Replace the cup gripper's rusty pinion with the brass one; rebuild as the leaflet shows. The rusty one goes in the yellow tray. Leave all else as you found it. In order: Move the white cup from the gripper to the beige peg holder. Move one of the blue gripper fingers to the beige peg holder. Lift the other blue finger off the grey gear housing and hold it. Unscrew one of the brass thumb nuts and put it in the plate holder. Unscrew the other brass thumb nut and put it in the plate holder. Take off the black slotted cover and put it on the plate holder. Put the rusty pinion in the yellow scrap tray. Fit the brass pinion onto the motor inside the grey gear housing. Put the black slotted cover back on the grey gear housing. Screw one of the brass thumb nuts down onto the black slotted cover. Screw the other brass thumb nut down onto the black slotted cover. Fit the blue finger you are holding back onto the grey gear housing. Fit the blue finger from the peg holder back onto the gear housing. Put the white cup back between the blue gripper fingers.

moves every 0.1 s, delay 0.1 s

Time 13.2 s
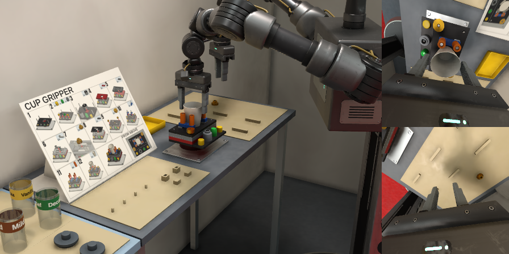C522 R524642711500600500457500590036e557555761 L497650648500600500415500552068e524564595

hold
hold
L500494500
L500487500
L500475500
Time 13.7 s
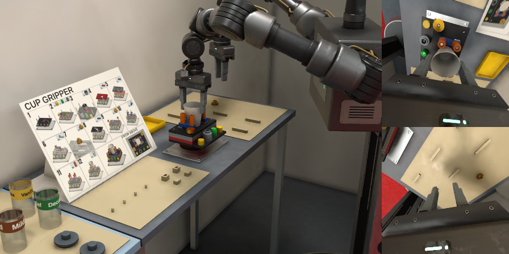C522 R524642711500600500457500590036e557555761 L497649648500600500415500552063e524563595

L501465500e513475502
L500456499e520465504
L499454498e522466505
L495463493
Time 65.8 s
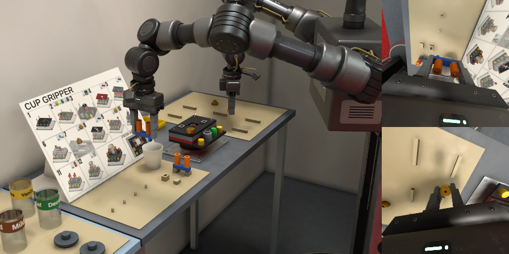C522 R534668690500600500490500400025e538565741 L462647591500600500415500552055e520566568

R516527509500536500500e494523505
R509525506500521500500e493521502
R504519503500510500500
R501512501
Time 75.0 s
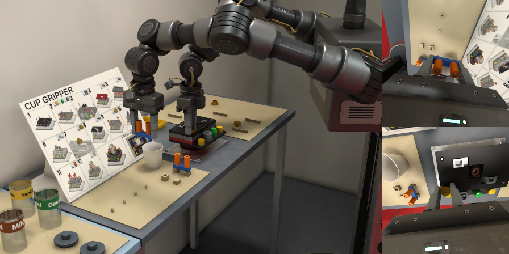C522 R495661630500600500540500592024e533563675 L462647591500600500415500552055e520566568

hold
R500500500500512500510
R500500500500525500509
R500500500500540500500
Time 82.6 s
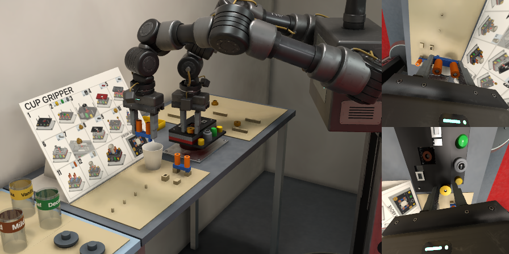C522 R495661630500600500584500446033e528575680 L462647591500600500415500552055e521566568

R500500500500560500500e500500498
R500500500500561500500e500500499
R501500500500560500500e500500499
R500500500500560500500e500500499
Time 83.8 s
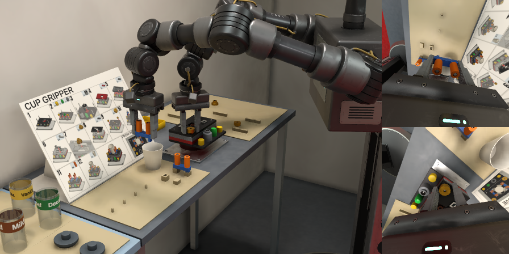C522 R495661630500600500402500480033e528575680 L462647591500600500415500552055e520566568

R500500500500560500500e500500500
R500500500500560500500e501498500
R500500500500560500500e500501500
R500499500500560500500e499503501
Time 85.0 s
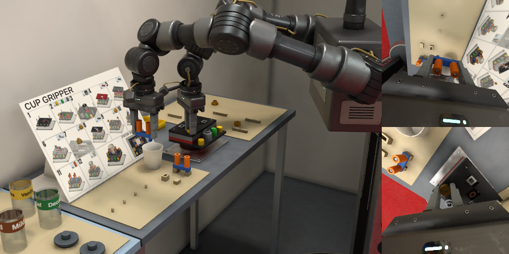C522 R495661630500600500452500588024e528575680 L462647591500600500415500552055e520566568

R500500500500439500500
R500500500500440500500
R500500500500441500500
R500500501500440500500
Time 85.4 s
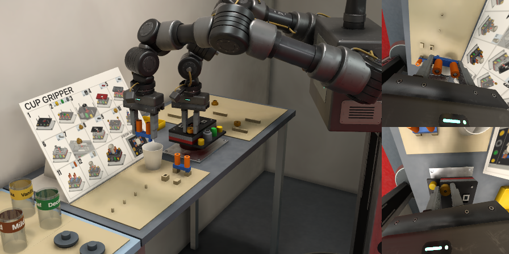C522 R495661630500600500403500525024e530570678 L462647591500600500415500552055e520566568

R500500501500440500500e503494498
R500500501500440500500e500499500
R499500501500440500500e500500500
R499500500500440500500e500501500
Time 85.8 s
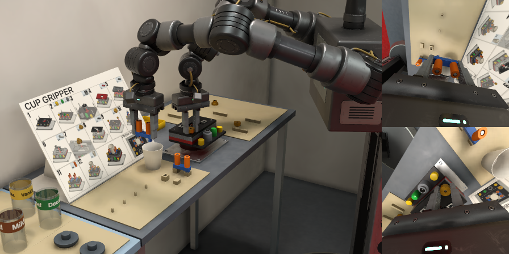C522 R495661630500600500416500446024e531567677 L462647590500600500415500552055e520566568

R499500500500440501500e500501500
R499500500500440501500e499501501
R499500500500441501500e499501501
R499500500500440500500e500500501
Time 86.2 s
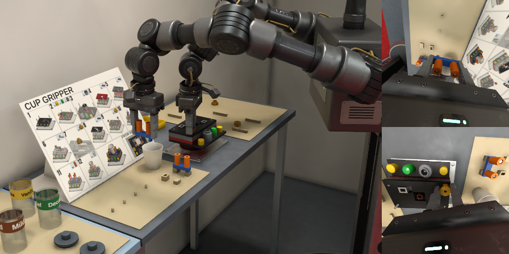C522 R495661630500600500483500402024e531567677 L462647591500600500415500552055e521566568

R499500500500440500500e501499500
R499500500500440500500e500500501
R500500500500439500500e500500501
R500500500500440500500e500499501
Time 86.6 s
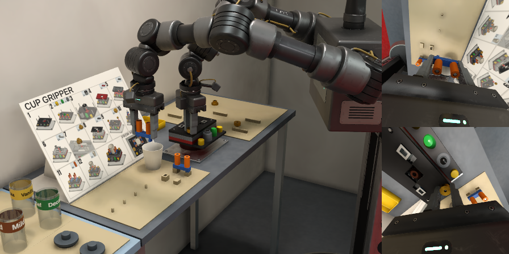C522 R495661630500600500561500420023e531567677 L462647591500600500415500552055e520566568

R500500500500440500500e501498500
R500499501500440500500e500499501
R500499501500441500500e500500501
R500499501500440500500e500499500
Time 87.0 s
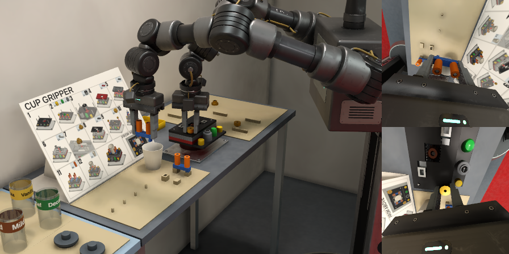C522 R495661630500600500600500490023e531567677 L462647591500600500415500552055e520566568

R500500501500440500500e500500500
R499500501500440500500e500500500
R499500501500442500500
R499500500500452500500
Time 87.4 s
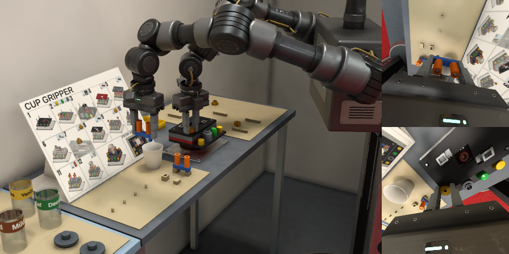C522 R495661630500600500575500566023e531567677 L462647591500600500415500552055e520566568

R499500500500464500500
R499500500500479500500
hold
hold
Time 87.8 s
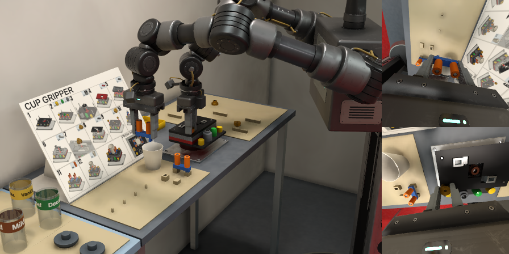C522 R495661630500600500540500592023e533564676 L462647591500600500415500552055e520566568

hold
R500500500500500500500
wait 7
R500500500500512500510
R499500500500525500500
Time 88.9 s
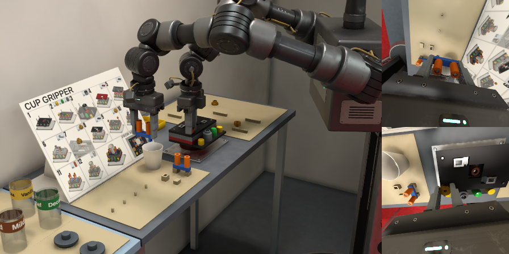C522 R495661630500600500540500591023e533564676 L462647591500600500415500552055e520566568

R499500500500541500500
R500500500500552500500
R501500500500558500500
R500499500500560500500
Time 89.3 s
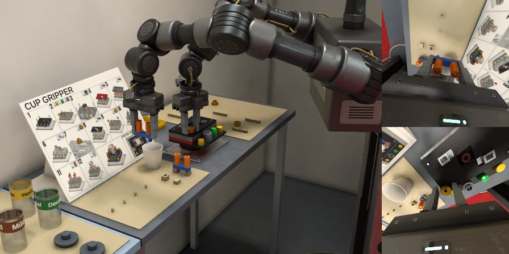C522 R495661630500600500590501544033e530568678 L462647591500600500415500552055e520566568

R500500501500560499500
R500500500500559500500
R500500500500559500500
R500500500500560500500e498506501
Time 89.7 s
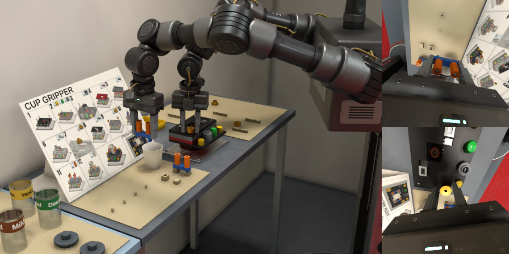C522 R495661630500600500597500475033e529573680 L462647591500600500415500552055e520566568

R500500501500561500500e500500499
R501500500501559500500
R501499499500560500500e500501499
R501500500500560500500e501497499
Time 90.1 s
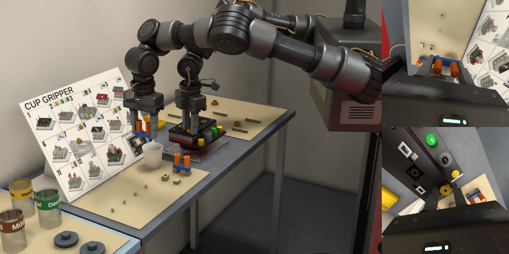C522 R495661630500600500547500412033e528575680 L462647591500600500415500552055e520566568

R500500501500559500500
R501500500500560500500e500500500
R500500500500560500500e501498499
R500499500500560500500e501497499
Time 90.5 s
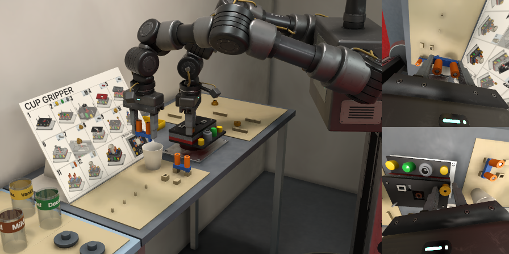C522 R495661630500600500467500405033e528575680 L462647591500600500415500552055e520566568

R500500500500560500500e500501500
R500500500500560500500e500501500
R500500500500561500500e500501500
R501500500500560500500e500499500
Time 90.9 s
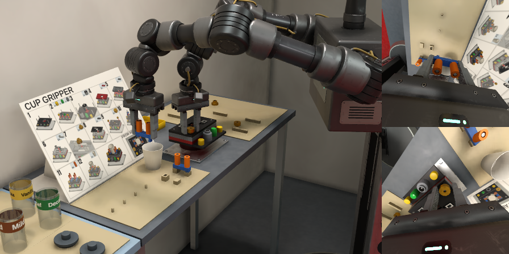C522 R495661630500600500408500460033e528575680 L462647591500600500415500552055e520566568

R501500500500560500500e500500500
R501500501500560500500e500500500
R500500500500560500500e500501500
R500499500500560500500e500500500
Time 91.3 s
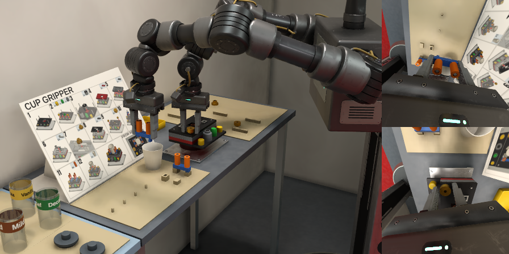C522 R495661630500600500408500540033e528575680 L462647591500600500415500552055e520566568

R500500500500559500500e500500500
R500500500500558500500e500501501
R500500500500549500500
R500499500500534500481
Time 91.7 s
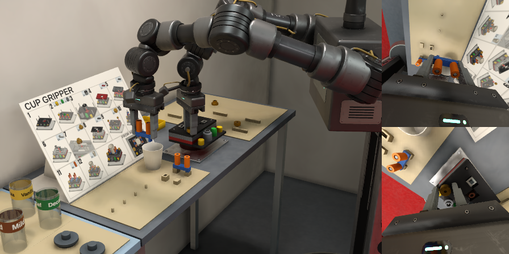C522 R495661630500600500465500594033e528575679 L462647591500600500415500552055e520566568

R500500500499509500500
R500500500499484500500
R501500500500462500500
R501500500500448500500e505486496
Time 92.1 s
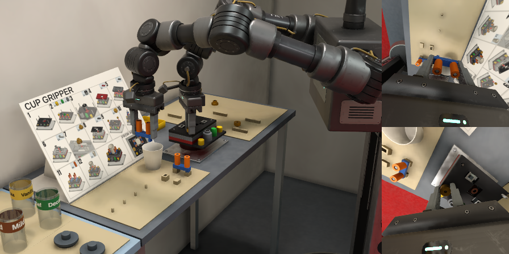C522 R495661630500600500469500595024e527576680 L462647591500600500415500552055e520566568

R501500500500441500500
R501500501500439500500
R500500501500440500500
R500500501500440500500
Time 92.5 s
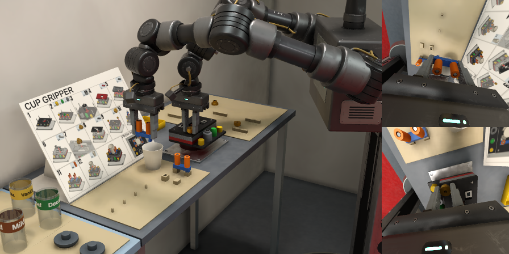C522 R495661630500600500410500544024e529571679 L462647591500600500415500552055e520566568

R500500501500440500500
R500500501500441501500e502495498
R499500501500440501500e500499500
R499500501500439500500e500500500
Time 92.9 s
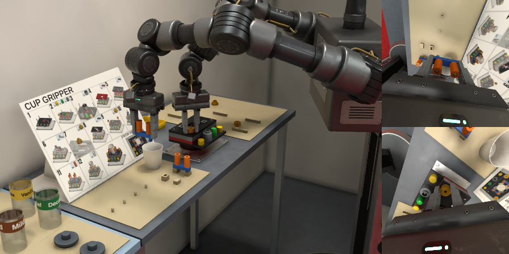C522 R495661630500600500407500464024e531567677 L462647590500600500415500552055e520566568

R499500501500441501500e501498499
R499500501500441501500e500500500
R499500501500440501500e500500500
R498500500500440500500e500500500
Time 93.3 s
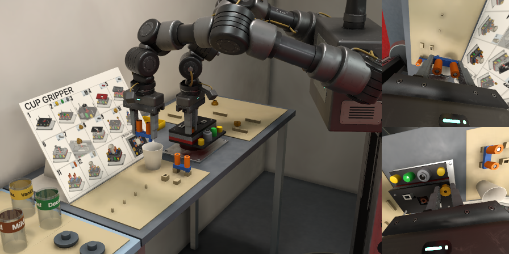C522 R496661630500600500463500407024e531567677 L462647591500600500415500552055e520566568

R498500500500439501500e500499499
R498500500500440501500e500500500
R500500500500440500500e500501502
R500500500500440500500e499502502
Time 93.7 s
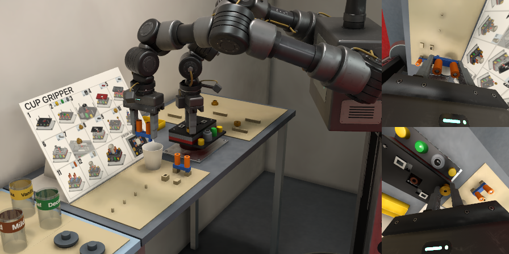C522 R495661630500600500543500410023e531566677 L462647591500600500415500552055e520566568

R500500500500440500500e500500501
R500500500500440500500e500500500
R500500500500440500500e500500500
R500500500500440500500e500499500
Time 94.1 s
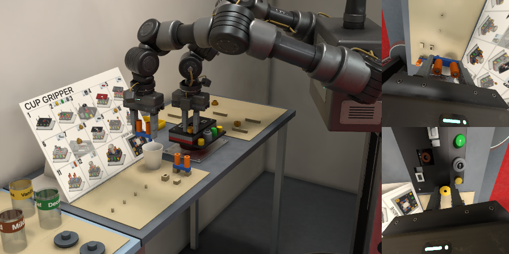C522 R495661630500600500595500469023e531567677 L462647591500600500415500552055e520566568

R500500500500439500500e501498500
R500500500500440500500e501499499
R500500500500440500500e500500500
R500500500500442500500
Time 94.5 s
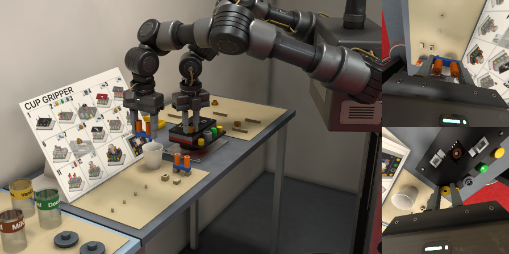C522 R495661630500600500587500550023e532566677 L462647591500600500415500552055e520566568

R499500500500451500500
R499500500500465500500
R500500500500480500500
hold
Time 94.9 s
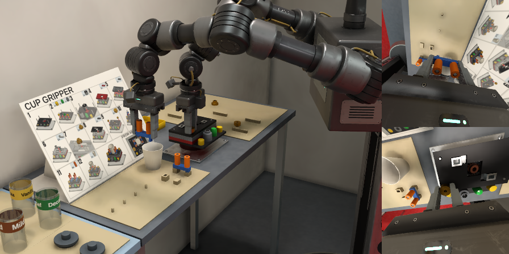C522 R495661630500600500543500590023e533564676 L462647591500600500415500552055e520566568

hold
hold
R499500500500511500510
R499500500500524500500
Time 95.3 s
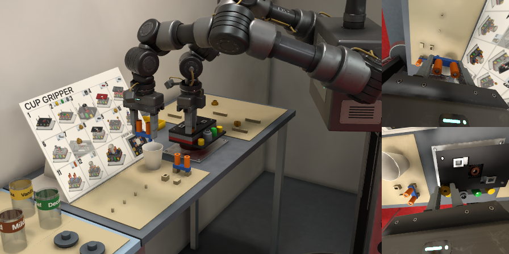C522 R495661630500600500541500591023e533563676 L462647591500600500415500552055e520566568

R499500500500540500500
R500500500500551500500
R501500500500558500500
R501500500500559500500
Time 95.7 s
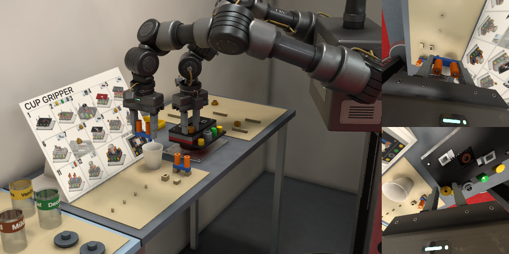C522 R495661630500600500584500555033e531567677 L462647591500600500415500552055e520566568

R501500500500559500500
R500500500500558500500
R500500500500559500500
R500500500500559500500e497509502
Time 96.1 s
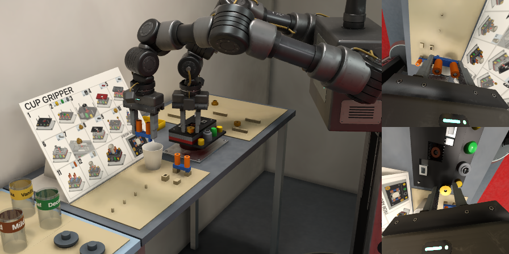C522 R495661630500600500597500477033e529572679 L462647591500600500415500552055e520566568

R500499501500559500500e500500500
R501500501500559500500
R501500500500558500500e500500499
R500500500500559500500e501498498
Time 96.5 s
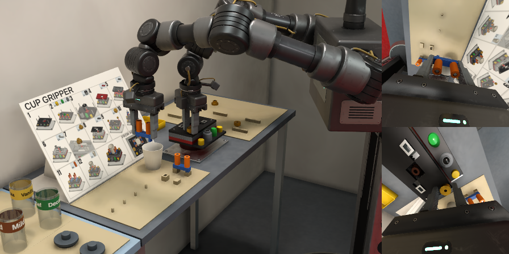C522 R495661630500600500551500414033e528574680 L462647591500600500415500552055e520566568

R500499500500559500500e501497498
R500500500500558500500e500501500
R500500500500558500500e500500499
R500500500500559500500e501498499
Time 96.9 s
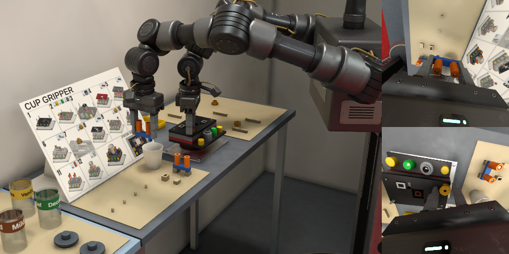C522 R495661630500600500463500407033e528574680 L462647591500600500415500552055e520566568

R501500500500558500500
R501500500500559500500e500501500
R500500500500558500500e501498499
R500499500500558500500e500500499
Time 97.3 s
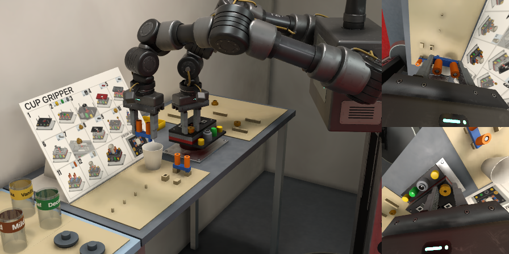C522 R495661630500600500412500453033e528575680 L462647591500600500415500552055e520566568

R501500500500559500500e500500500
R500500500500559500500e500500500
R500500501500558500500e500500500
R500499500500557500500e500500500
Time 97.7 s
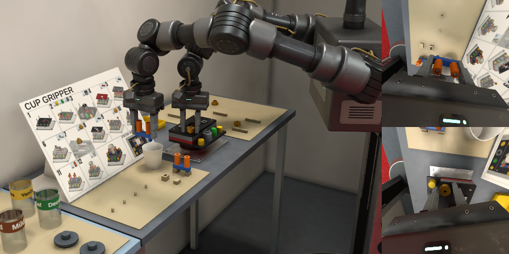C522 R495661630500600500405500531033e528574680 L462647591500600500415500552055e520566568

R501500500500548500500
R500500500500534500481e501498500
R500500500500508500500
R500499500500484500500
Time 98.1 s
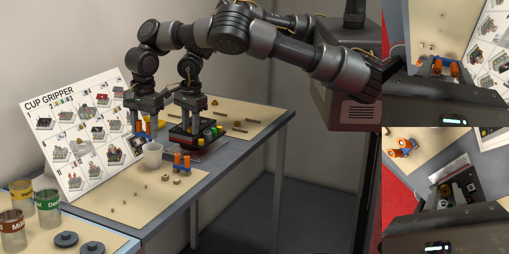C522 R495661630500600500437500578028e528575680 L462647591500600500415500552055e520566568

R500499500500462500500
R500499500500449500500
R500499501500442500500
R500499501500441500500e507484495
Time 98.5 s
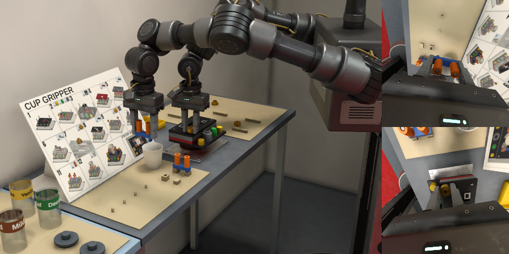C522 R495661630500600500406500535025e529572679 L462647591500600500415500552055e520566568

R500499501500441500500
R500499501500441500500e504491497
R499499501500442500500e501498499
R499499501500442500500e499501500
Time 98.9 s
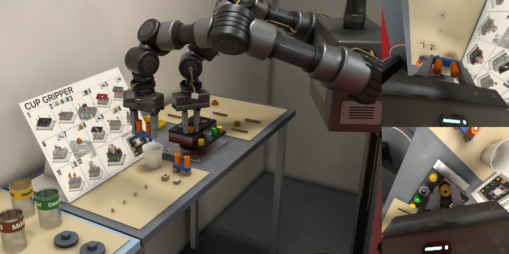C522 R495661630500600500410500456025e531567677 L462647590500600500415500552055e520566568

R499499501500441500500e500500500
R499499501500441500500e500500500
R499499500500441500500e501499499
R499499500500442500500e500500500
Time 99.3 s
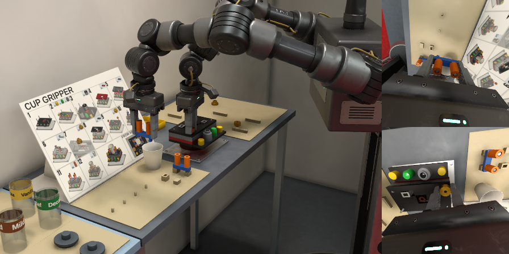C522 R495661630500600500469500405025e531567677 L462647591500600500415500552055e520566568

R499499500500441500500e500500500
R499499500500441500500e500500500
R499499500500442500500e501499499
R499499500500441501500e500500500
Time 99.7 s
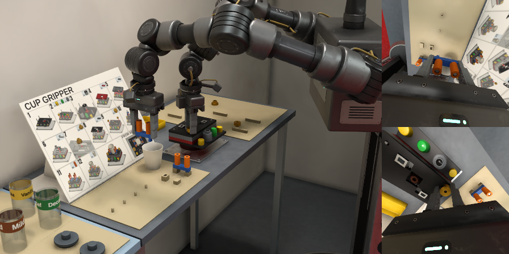C522 R495661630500600500547500412025e531567677 L462647591500600500415500552055e520566568

R499499499500441501500e500500500
R499499499500442500500e500500499
R499499499500442500500e501499499
R499499499500442500500e501499500
